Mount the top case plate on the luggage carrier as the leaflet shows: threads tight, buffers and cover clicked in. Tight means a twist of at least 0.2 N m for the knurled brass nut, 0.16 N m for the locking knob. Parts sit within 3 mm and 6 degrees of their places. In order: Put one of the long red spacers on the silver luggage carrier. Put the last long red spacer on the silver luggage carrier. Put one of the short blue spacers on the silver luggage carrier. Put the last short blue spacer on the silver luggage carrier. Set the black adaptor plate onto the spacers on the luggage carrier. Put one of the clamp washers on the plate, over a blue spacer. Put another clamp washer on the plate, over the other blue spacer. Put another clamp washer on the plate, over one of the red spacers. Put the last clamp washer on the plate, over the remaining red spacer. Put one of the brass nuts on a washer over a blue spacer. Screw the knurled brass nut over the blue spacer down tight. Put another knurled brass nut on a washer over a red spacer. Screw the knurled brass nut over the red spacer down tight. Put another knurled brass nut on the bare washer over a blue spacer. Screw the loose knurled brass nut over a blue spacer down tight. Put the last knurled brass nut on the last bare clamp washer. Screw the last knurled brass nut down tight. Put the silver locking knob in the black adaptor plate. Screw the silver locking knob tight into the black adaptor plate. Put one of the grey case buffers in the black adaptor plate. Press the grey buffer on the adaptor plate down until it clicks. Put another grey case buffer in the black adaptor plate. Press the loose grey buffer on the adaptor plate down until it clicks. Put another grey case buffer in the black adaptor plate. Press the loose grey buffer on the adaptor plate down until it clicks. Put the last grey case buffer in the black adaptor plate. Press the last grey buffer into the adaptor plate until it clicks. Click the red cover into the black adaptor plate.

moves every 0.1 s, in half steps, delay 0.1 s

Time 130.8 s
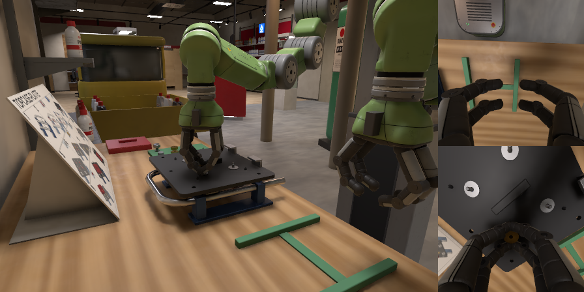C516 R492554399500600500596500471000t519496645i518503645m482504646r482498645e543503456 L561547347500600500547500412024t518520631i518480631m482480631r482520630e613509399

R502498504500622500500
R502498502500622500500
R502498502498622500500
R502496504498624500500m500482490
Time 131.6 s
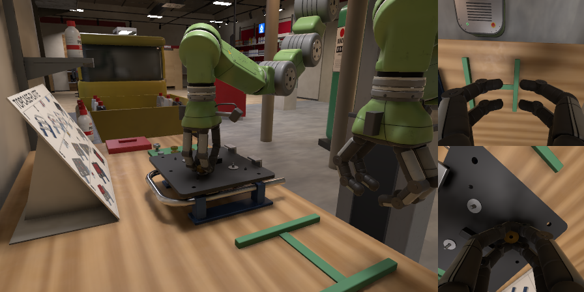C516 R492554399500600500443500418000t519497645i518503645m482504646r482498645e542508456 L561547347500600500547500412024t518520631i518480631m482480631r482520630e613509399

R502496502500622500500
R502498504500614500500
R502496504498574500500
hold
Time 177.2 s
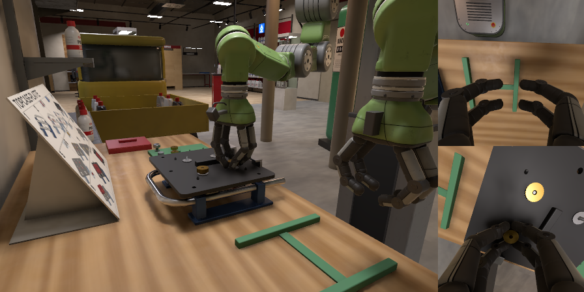C516 R510554408500600500427500569000t519493647i518507647m482508647r482493647e557496469 L561547347500600500547500412024t518520631i518480631m482480631r482520630e613509399

R502498502500616502500t500508497i500488495m500488495r500511495
R502498502500622500500t500512494i500482491m500482491r500517491
R500498502498624500500t500513493i500481490m500480490r500519490
R502498502498622500500t500513493i500480489r500519490
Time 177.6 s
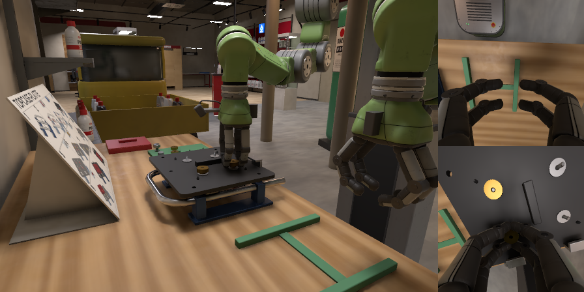C516 R510554408500600500505500600000t519494646i518505646m482506646r482495646e557500469 L561547347500600500547500412024t518520631i518480631m482480631r482520630e613509399

R502498502500622500500
R500498502500622500500i500481490m500481490
R502498502500622500500
R502498502500622500500
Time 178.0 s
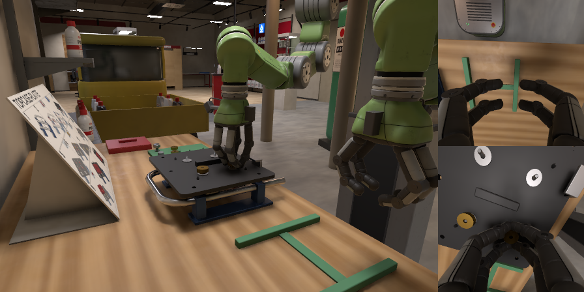C516 R510554408500600500573500568000t519495646i518505646m482506646r482495646e557504469 L561547347500600500547500412024t518520631i518480631m482480631r482520630e613509399

R500498502500622500500
R500498502500622500500
R502498502500622500500
R502498502500622500500
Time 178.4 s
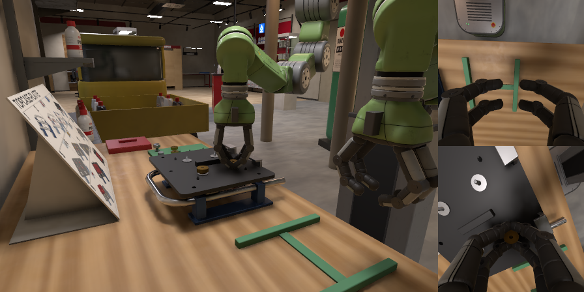C516 R510554408500600500597500476000t519495646i518505646m482506646r482495646e556508468 L561547347500600500547500412024t518520631i518480631m482480631r482520630e613509399

R502498502500622500500
R502498502500622500500
R502498502500622500500
R502498502498622500500
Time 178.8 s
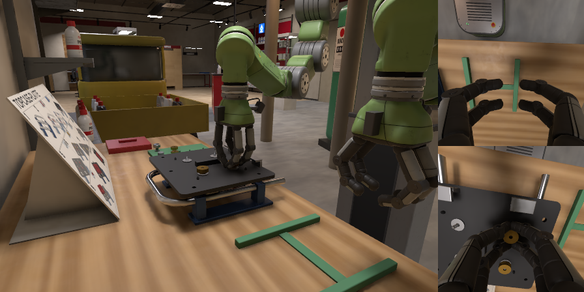C516 R510554408500600500543500410000t519495646i518505646m482506646r482495646e556512467 L561547347500600500547500412024t518520631i518480631m482480631r482520630e613509399

R502498502498622500500
R502498502500622500500
R502498502500622500500
R502498502500622500500
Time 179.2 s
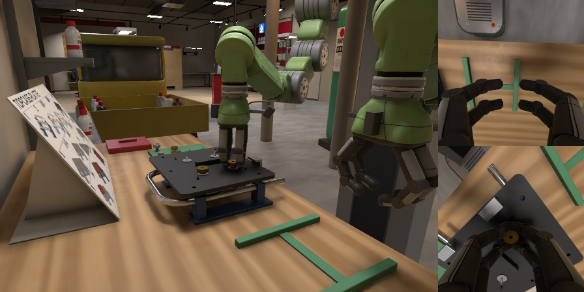C516 R510554408500600500457500410000t519495646i518505646m482506646r482495646e555515466 L561547347500600500547500412024t518520631i518480631m482480631r482520630e613509399

R502498502500622500500
R502498502500622500500
R502498502498622500500
R502498502498614500500
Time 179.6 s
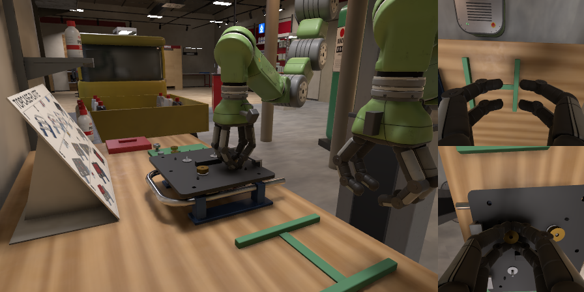C516 R510554408500600500403500476000t519495646i518505646m482506646r482495646e554518465 L561547347500600500547500412024t518520631i518480631m482480631r482520630e613509399

R502498502500574500500
hold
Rt499511495i500484492m500483492r500516492
Rt499509496i500486493m500486493r500513494
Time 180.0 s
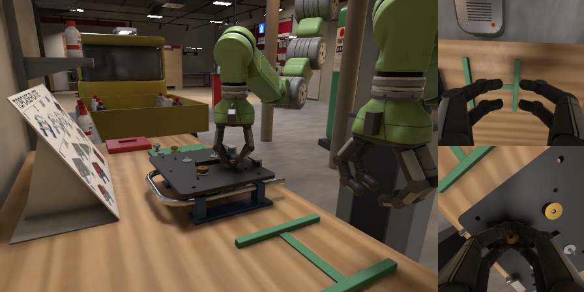C516 R510554408500600500400500508000t519494646i518505646m482506646r482494646e554519465 L561547347500600500547500412024t518520631i518480631m482480631r482520630e613509399

R502498502500500500500
Rt500509496
R502498502500498500500t500507496i500488494m500488494r500511494
R502498502500496500500t500501498i500496497m500496497r500504497
R502498502500494500500t500494500i500505500m500505500r500495500
R502498502500492500500t500492501i500509501m500508501r500492501
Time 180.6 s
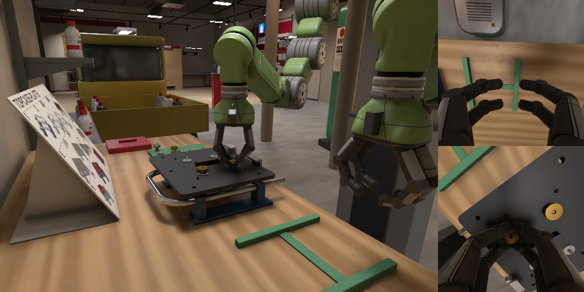C516 R510554408500600500400500506000t519492646i518506646m482507646r482493646e554518465 L561547347500600500547500412024t518520631i518480631m482480631r482520630e613509399

R502496502500466502500i500509501m500508501
R500498502500422502500i500508501m500507501r500493501
R500498502500392500500i500503500m500503500r500497500
R502498502500380498500r500499500
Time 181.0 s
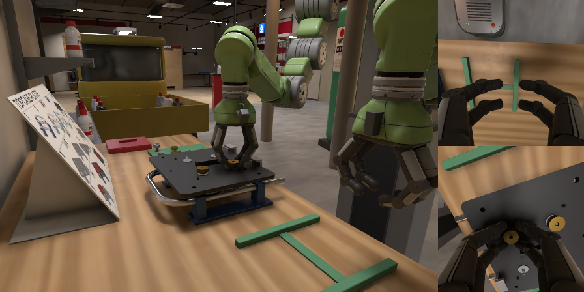C516 R510554408500600500409500459014t519486647i518516647m482515647r482485647e555517465 L561547347500600500547500412024t518520631i518480631m482480631r482520630e613509399

R502498502500378500500i500499500m500499500
R502500504500378500500
R500498502500380500500
R500498502500380500500
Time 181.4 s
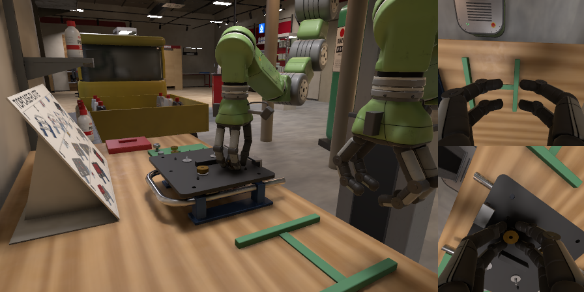C516 R510554408500600500463500407013t519486647i518515647m482514647r482485647e555516466 L561547347500600500547500412024t518520631i518480631m482480631r482520630e613509399

R502498502500378500500
R502500502500378500500
R502498502500380500500
R502498502500380500500
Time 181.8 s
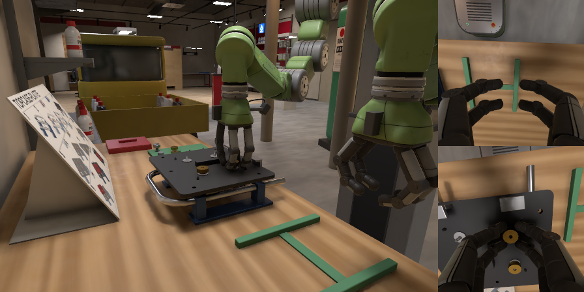C516 R510554408500600500548500412012t519486647i518514647m482514647r482485647e555513467 L561547347500600500547500412024t518520631i518480631m482480631r482520630e613509399

R502498502500378500500
R502500502500378500500
R500500504500378500500
R500498502500378500500
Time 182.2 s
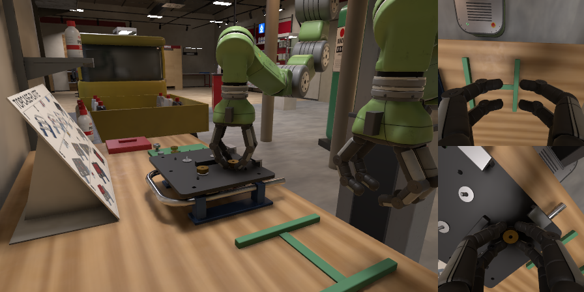C516 R510554408500600500598500481013t519486647i518514647m482514647r482485647e556510467 L561547347500600500547500412024t518520631i518480631m482480631r482520630e613509399

R502498502500380500500
R502498502500380500500
R502498502500378502500
R502498502500378500500
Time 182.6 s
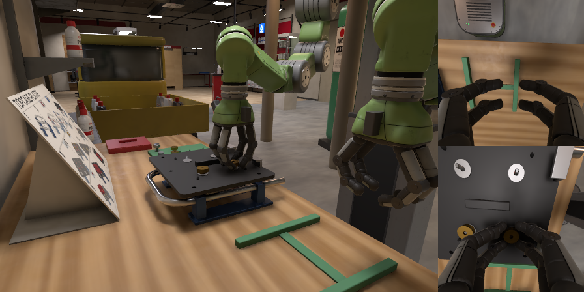C516 R510554408500600500570500572013t519486647i518514647m482514647r482485647e556506468 L561547347500600500547500412024t518520631i518480631m482480631r482520630e613509399

R502498502500380500500
R500498504498380500500
R502500504500378500500
R502498502500378500500
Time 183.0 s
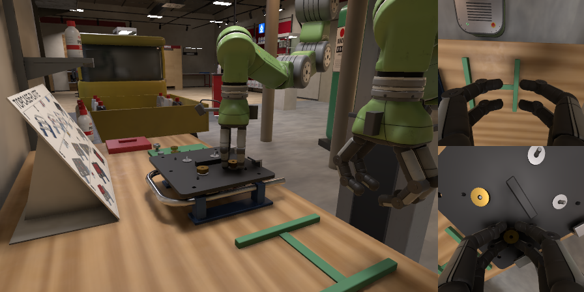C516 R510554408500600500500500600013t519486647i518514647m482514647r482485647e557503468 L561547347500600500547500412024t518520631i518480631m482480631r482520630e613509399

R502498502500380500500
R502500502500380500500
R500500502500406500500
R500498502498450500500e500478502 Le498502498
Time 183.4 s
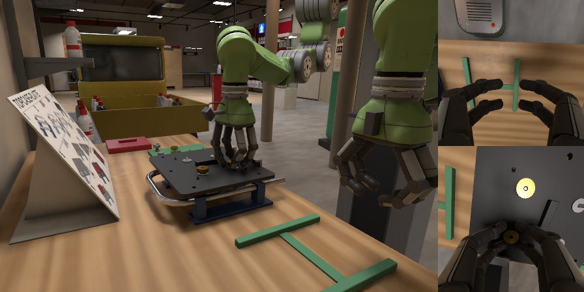C516 R510554408500600501424499565013t519486647i518514647m482514647r482485647e557499469 L561547347500600500547500412024t518520631i518480631m482480631r482520630e613509399

hold
hold
hold
hold
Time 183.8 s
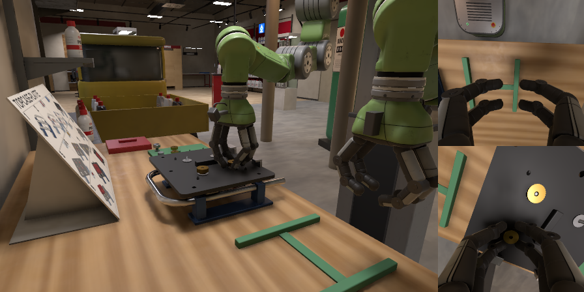C516 R510554408500600500417500555013t519486647i518514647m482514647r482485647e557497469 L561547347500600500547500412024t518520631i518480631m482480631r482520630e613509399

R502498502500504500500t500503500i500497500m500497500r500503500
R502498502500506500500t500505500i500495500m500494500r500505500
R502498502500510500500t500505500i500495500r500505500
R502500502500520500500t500505500i500494500m500494500r500505500
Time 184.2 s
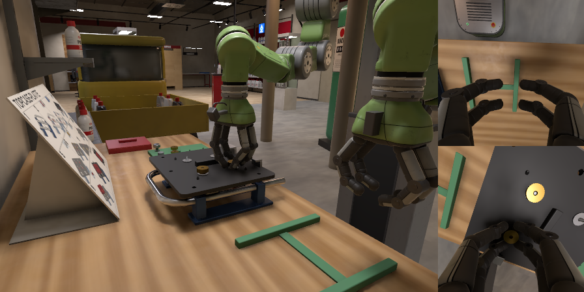C516 R510554408500600500418500558006t519489647i518511647m482511647r482488647e557497469 L561547347500600500547500412024t518520631i518480631m482480631r482520630e613509399

R502500502500558500500t500505500i500494500m500494500r500505500
R502498502500598500500t500505500i500494500r500505500
R502498502500618500500t500503498i500495498m500494497r500505498
R500500502500620500500t500511495i500486493m500484492r500514494
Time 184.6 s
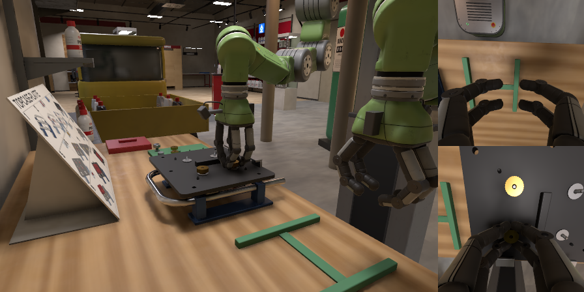C516 R510554408500600500467500594000t519493648i518507648m482508648r482493647e557500469 L561547347500600500547500412024t518520631i518480631m482480631r482520630e613509399

R502500502500622500500t499515493i500480490m500478489r500519490
R502498502500622500500t499516492i500479489m500477488r500520489
R502498502500622500500i500481490m500479489r500519490
R502498502500622500500t499510495i500485492m500484492r500514493
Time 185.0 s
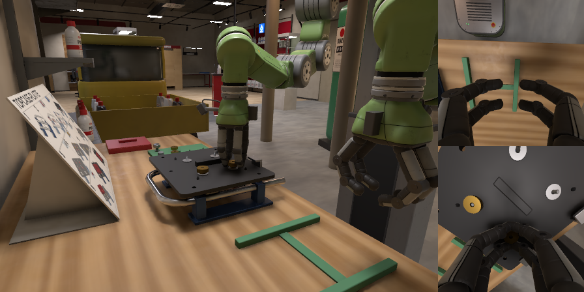C516 R510554408500600500552500586000t519497646i518503646m482503646r482497645e557504468 L561547347500600500547500412024t518520631i518480631m482480631r482520630e613509399

R502498502500622502500t499512494i500483490m500482490r500516491
R502498502500622500500i500484491m500483490r500516492
R500498502500622500500t499511495i500485492m500484491r500514493
R500498502500624500500t499512494i500484492m500483491r500516492
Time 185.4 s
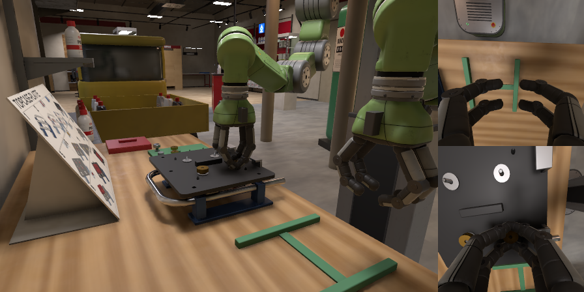C516 R510554408500600500597500525000t519496646i518503646m482503646r482497646e557507468 L561547347500600500547500412024t518520631i518480631m482480631r482520630e613509399

R502498502500622500500t499510495i500485493m500484492r500514493
R502498502500622500500t499509496i500488494m500487494r500512494
R502498502500622500500t499508496i500489494m500488494r500510495
R502498502500622500500t499507497i500490495m500489495r500509496
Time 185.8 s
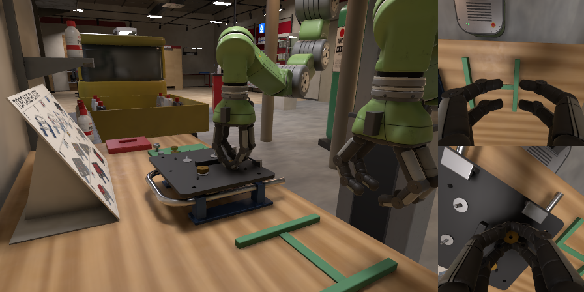C516 R510554408500600500581500441000t519497646i518503646m482503646r482497646e556510467 L561547347500600500547500412024t518520631i518480631m482480631r482520630e613509399

R502498502500622500500m500490495
R502498502498622500500t499508496i500489495m500488494r500511495
R502498502498622500500t499506497i500492496m500492496r500508496
R502498504500624500500
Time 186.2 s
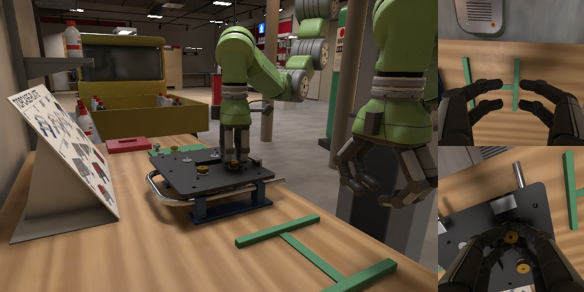C516 R510554408500600500506500400000t519496647i518503646m482503646r482497646e555513467 L561547347500600500547500412024t518520631i518480631m482480631r482520630e613509399

R502498502500622500500t499508496i500490495m500489494r500510495
R502498502500622500500i500488495m500487494r500511495
R502498502500622500500t500509495i500487493m500486493r500512494
R502498502500622500500
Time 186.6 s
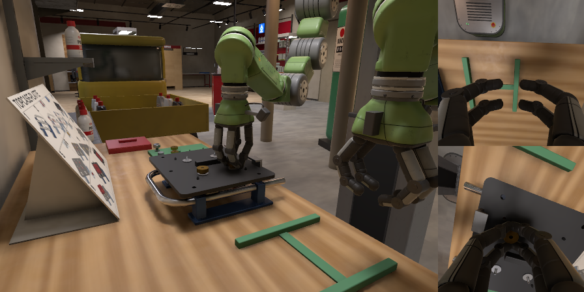C516 R510554408500600500419500441000t519496646i518503646m482504647r482497646e555517466 L561547347500600500547500412024t518520631i518480631m482480631r482520630e613509399

R502498502500622500500t499508496i500489494m500487493r500510494
R502498502498614500500t499511495i500484492m500483491r500515492
R502498502498574502500t499512494i500482491m500481490r500516491
Rt499511494i500484491m500482490r500515492
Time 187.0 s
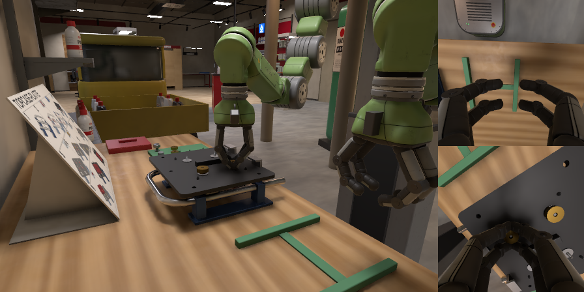C516 R510554408500600500400500508000t519497646i518503646m482504646r482497645e554518465 L561547347500600500547500412024t518520631i518480631m482480631r482520630e613509399

R502498502500504500500t499509496i500487494m500486493r500511495
Ri500488494
Rt499510495i500485492m500484492r500514493
Rt499508496i500488494m500488494r500510495
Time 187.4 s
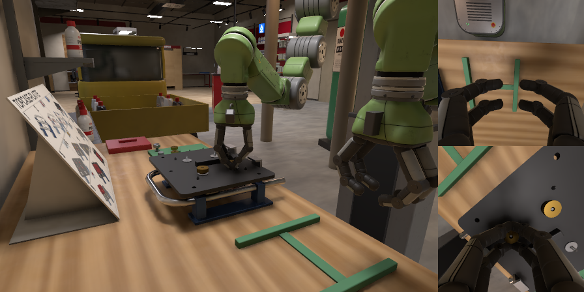C516 R510554408500600500401500514000t519497646i518504646m482504646r482497646e554519465 L561547347500600500547500412024t518520631i518480631m482480631r482520630e613509399

R502498502500498500500t499503498i500493496m500493496r500505497
R502498502500494500500t499495500i500503499m500503499r500496500
R502498502500492500500t499489500i500510500m500510500r500489501
R502496502500484500500t499488501i500512501m500512501r500488501
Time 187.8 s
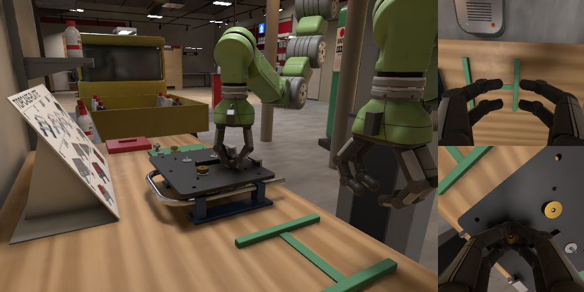C516 R510554408500600500401500511000t519495646i518504645m482504645r482496645e554519465 L561547347500600500547500412024t518520631i518480631m482480631r482520630e613509399

R502496502500444500500t500490501i500512501m500512501r500488501
R500498502500402500500t500496501i500508501r500493501
R500500502500382500500t501500500i500502500m500501500r500499500
R500500502500378500500t500502500i500498500
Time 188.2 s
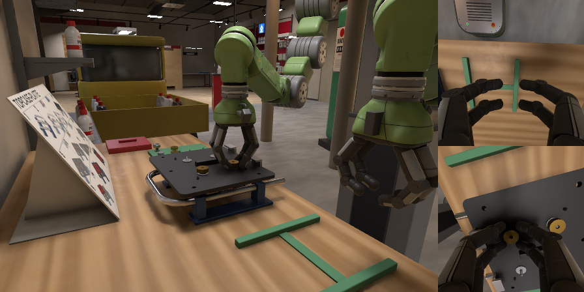C516 R510554408500600500407500463017t518484647i518517646m482516646r482484647e555518465 L561547347500600500547500412024t518520631i518480631m482480631r482520630e613509399

R502500504500378500500m500498500r500502500
R502498504500378500500
R502498502500378500500
R502498502500376500500
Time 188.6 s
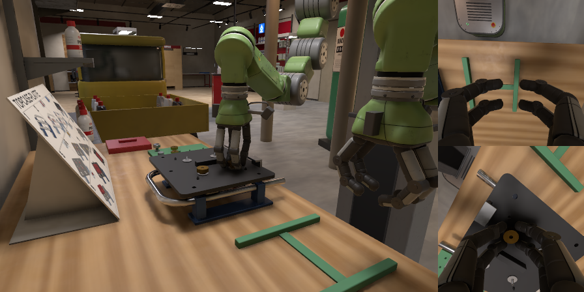C516 R510554408500600500470500405012t519486647i518514646m482515646r482485647e555516466 L561547347500600500547500412024t518520631i518480631m482480631r482520630e613509399

R502500502500376500500
R500498502500378500500
R500498502500378500500
R502498504500378500500
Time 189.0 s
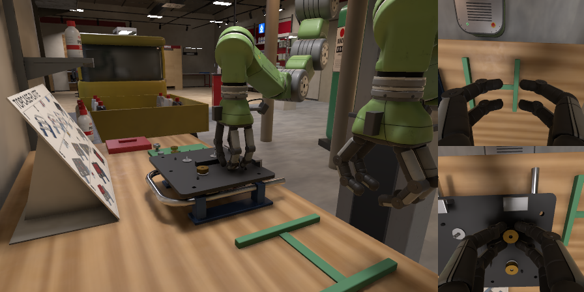C516 R510554408500600500564500423012t519486647i518514646m482515646r482486647e555512467 L561547347500600500547500412024t518520631i518480631m482480631r482520630e613509399

R502498502500378500500
R502498502500378500500
R502498502500376500500
R502500502500376500500
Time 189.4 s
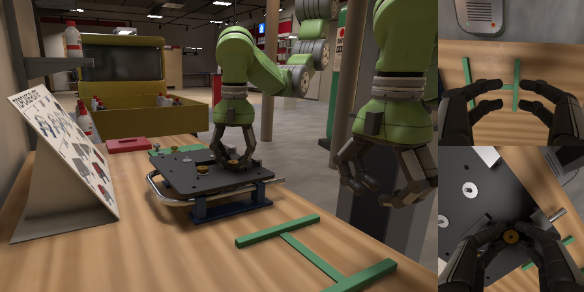C516 R510554408500600500600500502012t519486647i518514646m482515646r482486647e556509467 L561547347500600500547500412024t518520631i518480631m482480631r482520630e613509399

R502500502498378500500
R502498502498378500500
R500498502500378502500
R500498502500378502500
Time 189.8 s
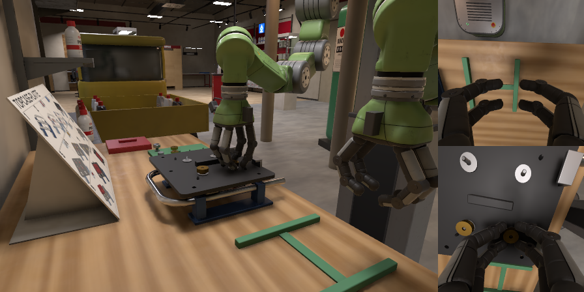C516 R510554408500600500570500571012t519486647i518514646m482514646r482486647e556507468 L561547347500600500547500412024t518520631i518480631m482480631r482520630e613509399

R502498502500378500500
R502498502500376500500
R502500504500376500500e502476502 Le498502498
R502498502500378500500
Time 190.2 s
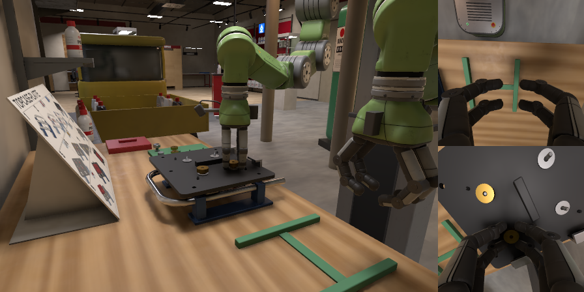C516 R510554408500600500477500597012t519486647i518514646m482514646r482486647e557502468 L561547347500600500547500412024t518520631i518480631m482480631r482520630e613510399

R500498502500378500500
R502500504500386500500
R500498502498426500500
R502498502
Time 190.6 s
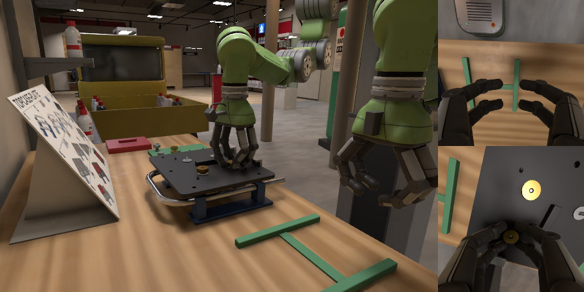C516 R510554408500600500419500558012t519486647i518514646m482514646r482486647e557499469 L561547347500600500547500412024t518520631i518480631m482480631r482520630e613510399

R500498502500496500500
hold
hold
R502498502500504500500t500503500i500498500m500498500r500503500
